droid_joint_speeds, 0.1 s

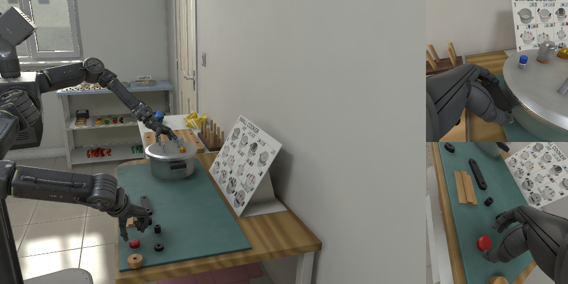R joints 114 114 -128 98 109 -50 -56, 332 -523 53, 0 0 -100, 86 51 0, 42, tips 13 12 105, 20 66 106, 6 67 105, -8 34 55, -18 33 50. L joints 103 25 -142 82 63 7 100, 615 58 92, -10 -64 -77, -99 16 0, 60, tips 13 -3 105, 18 -76 106, 3 -76 105, -11 -76 102, -23 -77 91. Torso joints 707. Base. Camera 184 -1386 624, 40 86 -33, 91 -42 0

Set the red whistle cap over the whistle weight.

[0.06, -0.08, -0.30, -0.12, 0.13, 0.21, -0.18, 0.47, 0.000, 0.000, 0.000, 0.000, 0.000, 0.000, 0.000, 0.000, 0.000, 0.000, 0.000, 0.000, 0.000, 0.000, 0.000, 0.00, 0.00, 0.00, 0.00, 0.00, 0.00, 0.00, 0.44, 0.000, 0.000, 0.000, 0.000, 0.000, 0.000, 0.000, 0.000, 0.000, 0.000, 0.000, 0.000, 0.000, 0.000, 0.000, 0.000, 0.000, 0.000, 0.00]
